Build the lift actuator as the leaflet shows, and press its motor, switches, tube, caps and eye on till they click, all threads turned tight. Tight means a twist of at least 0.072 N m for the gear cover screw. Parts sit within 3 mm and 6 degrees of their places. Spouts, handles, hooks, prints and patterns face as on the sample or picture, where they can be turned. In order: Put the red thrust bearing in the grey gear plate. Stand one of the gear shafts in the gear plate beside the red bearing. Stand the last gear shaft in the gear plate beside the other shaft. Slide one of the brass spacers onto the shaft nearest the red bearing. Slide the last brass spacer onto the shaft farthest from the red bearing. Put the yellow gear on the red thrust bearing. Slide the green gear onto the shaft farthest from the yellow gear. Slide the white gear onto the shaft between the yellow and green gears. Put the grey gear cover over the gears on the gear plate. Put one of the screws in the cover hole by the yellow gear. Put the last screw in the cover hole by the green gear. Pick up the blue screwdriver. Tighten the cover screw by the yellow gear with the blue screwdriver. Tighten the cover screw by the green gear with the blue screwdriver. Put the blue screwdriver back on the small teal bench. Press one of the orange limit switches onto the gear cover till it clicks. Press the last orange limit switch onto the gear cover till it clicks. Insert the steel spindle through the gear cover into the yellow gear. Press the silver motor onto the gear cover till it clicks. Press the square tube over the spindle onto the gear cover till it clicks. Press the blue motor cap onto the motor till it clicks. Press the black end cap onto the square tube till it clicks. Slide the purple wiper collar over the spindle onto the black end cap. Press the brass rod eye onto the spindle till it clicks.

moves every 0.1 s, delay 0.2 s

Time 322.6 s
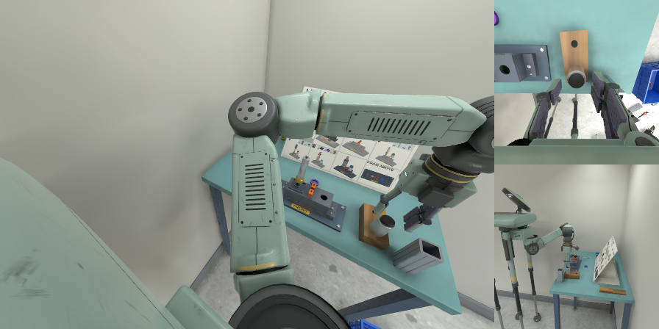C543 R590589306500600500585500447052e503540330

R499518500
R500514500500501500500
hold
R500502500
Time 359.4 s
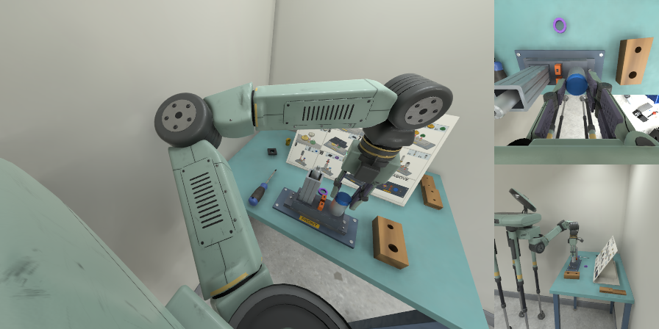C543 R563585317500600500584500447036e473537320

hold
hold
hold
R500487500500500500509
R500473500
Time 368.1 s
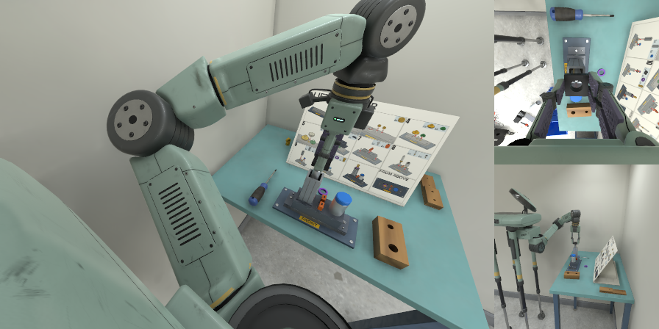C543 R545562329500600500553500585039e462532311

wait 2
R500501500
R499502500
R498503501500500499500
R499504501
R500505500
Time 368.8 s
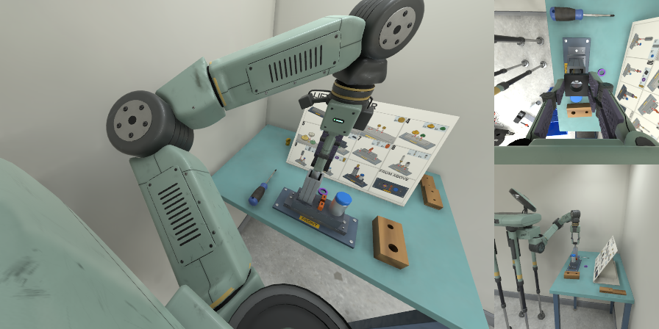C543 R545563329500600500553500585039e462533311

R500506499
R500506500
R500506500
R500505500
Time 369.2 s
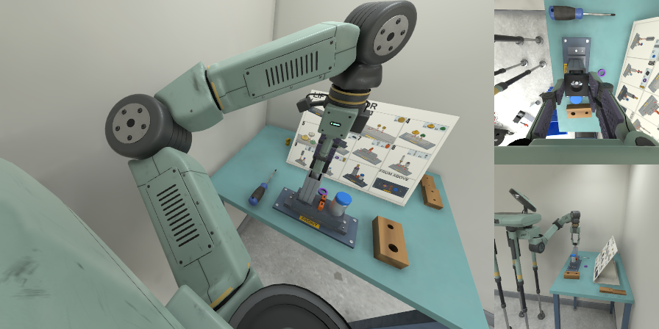C543 R544565329501600500553499585039e461534311

R500505500
R500505500
R500506500
R500505500
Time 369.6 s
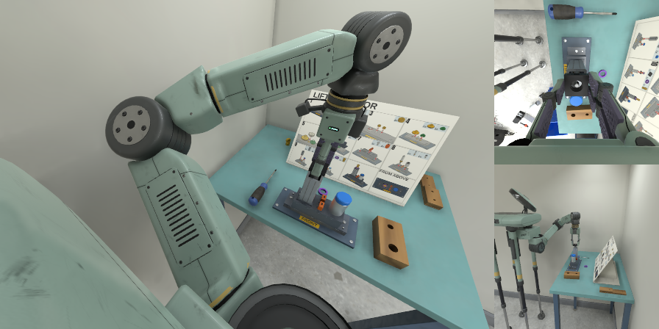C543 R544567329501600500553499585039e460535311

R500505500
R500505500
R500506500
R500506500
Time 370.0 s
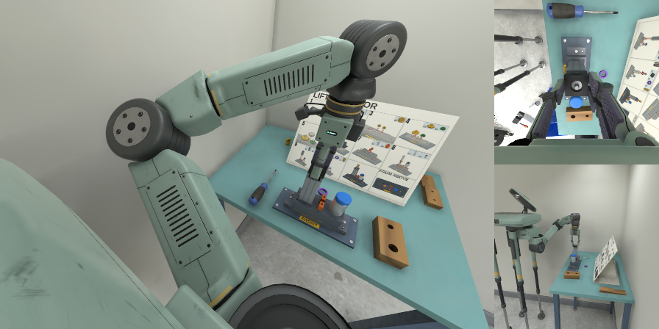C543 R545569329501600500553499585039e460536312

R500505500
R500504500
hold
hold
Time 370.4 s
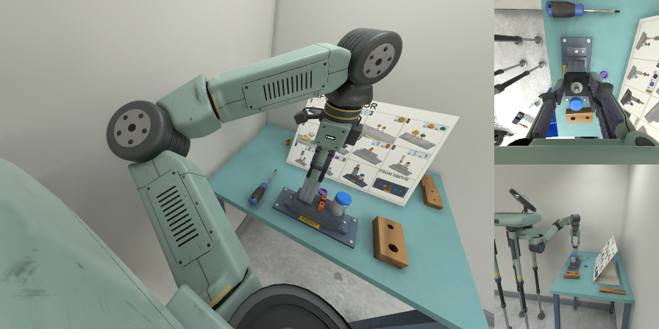C543 R545572329501600500553499585039e459537312

hold
R500502500
R500505500499501500500
R500506500
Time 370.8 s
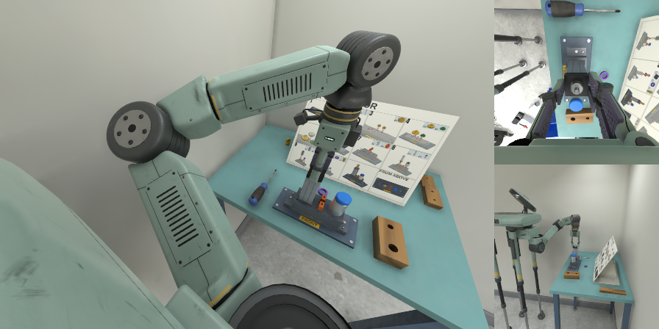C543 R544572329501600500553499585039e459537312

R500507500
R500508500
R500509500500500501500
R500509500
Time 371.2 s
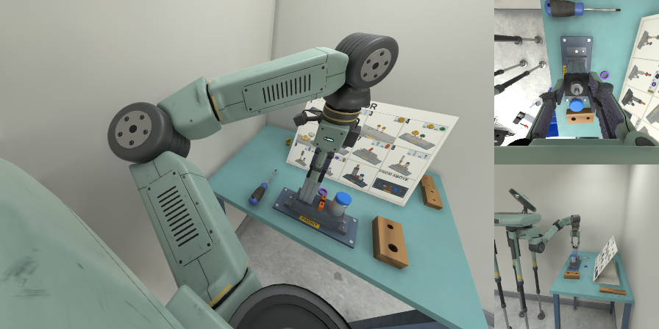C543 R545573329501600500553500585039e459537312

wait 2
R500503500
R500498499
R500497499
hold
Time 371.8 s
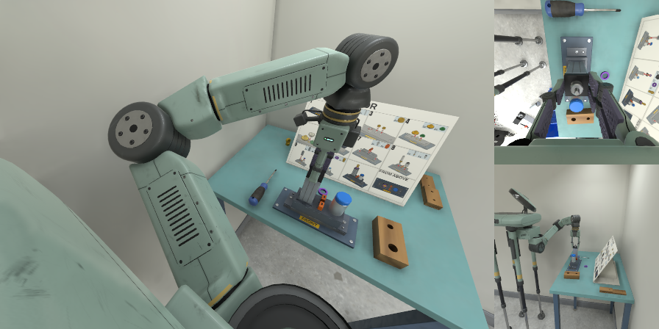C543 R545573329500600500553500585039e459537312

hold
R500500499
hold
hold
hold
R500500500
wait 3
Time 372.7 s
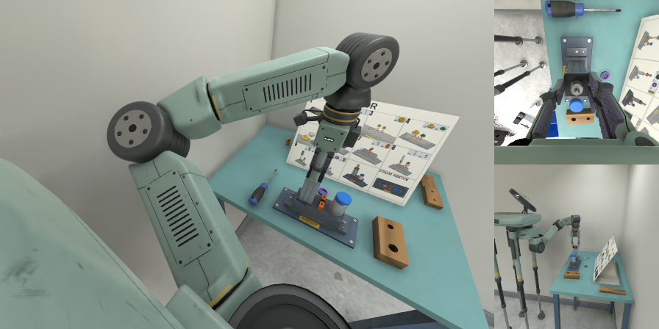C543 R544573329500600500553500585039e459537312

R500500500500500500510
R500500500500500500508
hold
hold
hold
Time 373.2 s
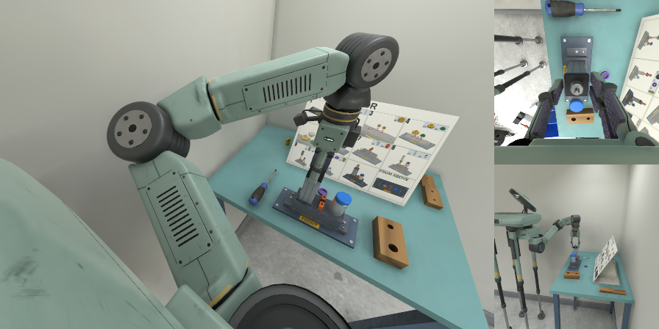C543 R544573329500600500553500585047e459537312

hold
R500488500
R501475500
R506465503
R513464509
R525480518
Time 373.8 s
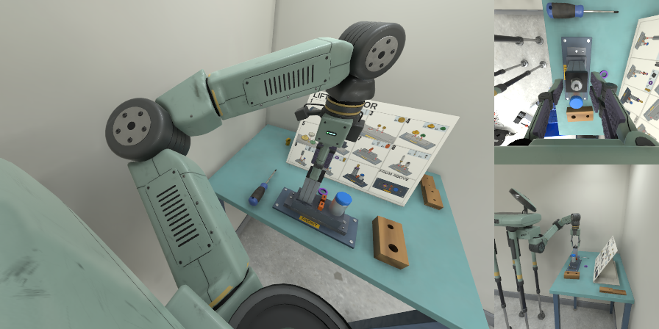C543 R545568329500600500553500585047e460535311

R535502525e535496518
R538519528e535505522
R536527526
R529536521501500500500
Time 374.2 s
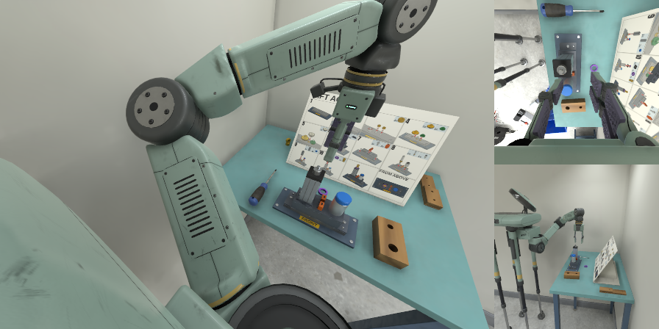C543 R554559335500600499553500585047e471529315

R522544516
R513551510
R506554504
R501553501e493525510
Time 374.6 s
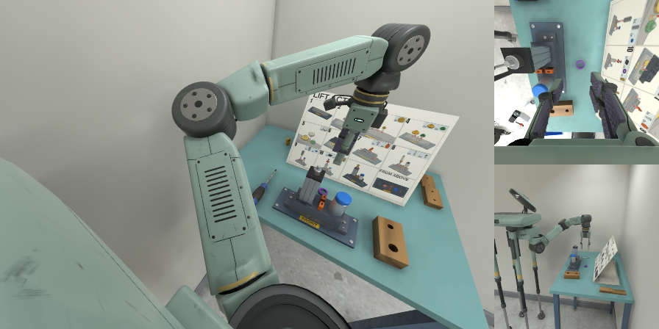C543 R566573344499600499553501585047e482534322

R500550500
R500544500
R500537500
R500528500
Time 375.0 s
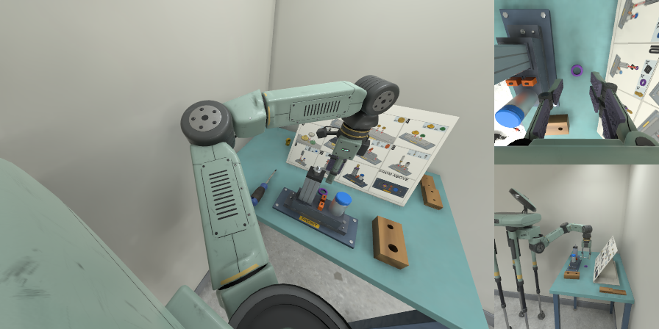C543 R568595345500600500553500585047e480543326

R500521500
R500512499
hold
hold
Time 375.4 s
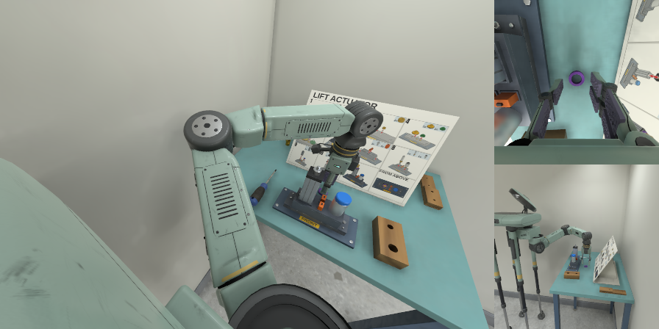C543 R568608345500600500553500585047e479549328

hold
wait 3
R500505501
R499510501
R499512501
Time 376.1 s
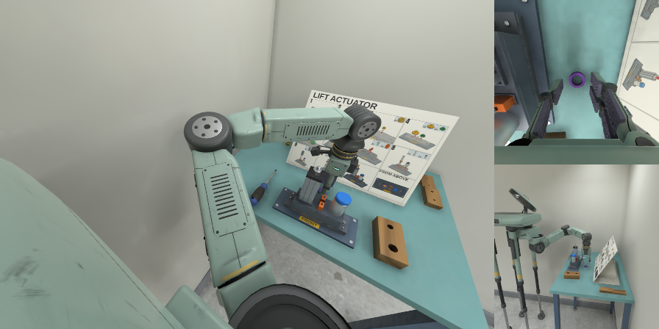C543 R568609345500600500553500585047e479549328

R500510500
R500506500
hold
R500500500
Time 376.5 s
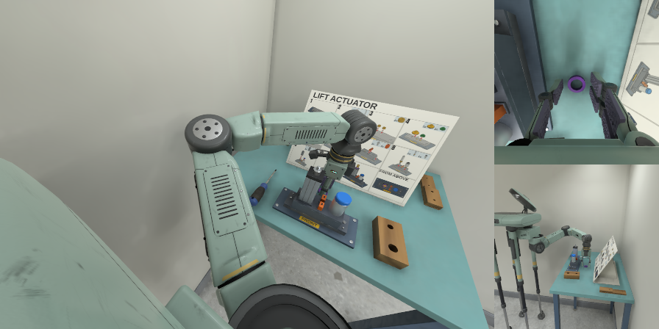C543 R567613345500600500553500585047e479551329

hold
R500500500500500500460
R500500500500500500460
R500500500500500500460
R501500499500500500460
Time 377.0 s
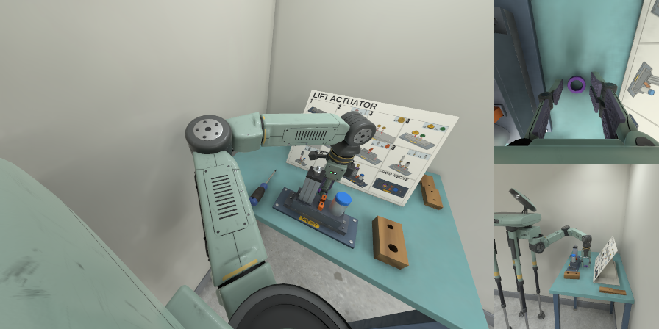C543 R567613345500600500553500585045e479551329

R501500500500500500465
R500500500
hold
hold
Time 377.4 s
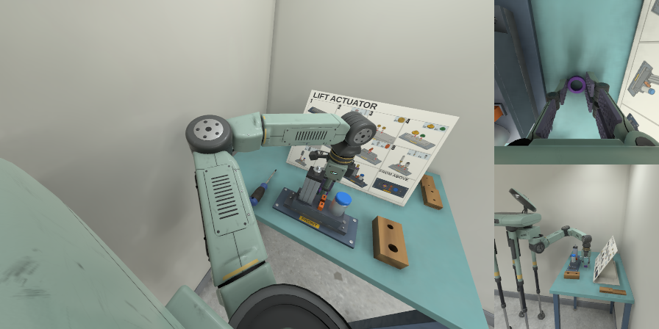C543 R568613345500600500553500585030e479551329

hold
hold
R500489500
R500476500
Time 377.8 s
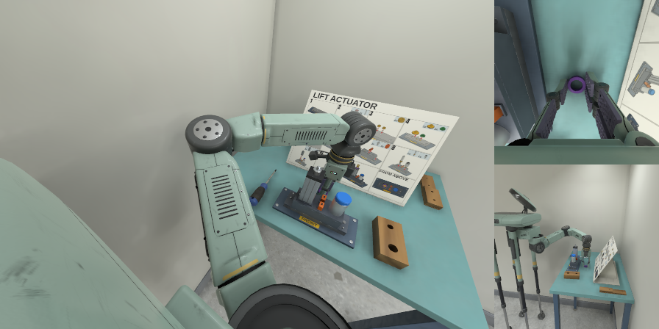C543 R568613345500600500553500585030e479551329

R500462500
R500452500e502482494
R498448498
R494447496
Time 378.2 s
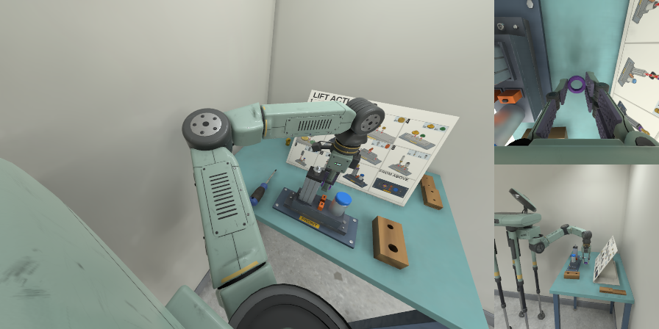C543 R568602345500600500553500585030e479547327

R489448492
R483450488
R477456484
R471459480e479487482
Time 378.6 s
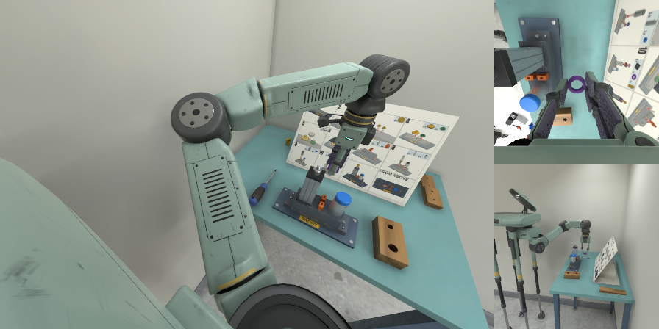C543 R564580343500600500553499585030e478538323

R468465477
R468470477
R471479479
R476490483e482506493
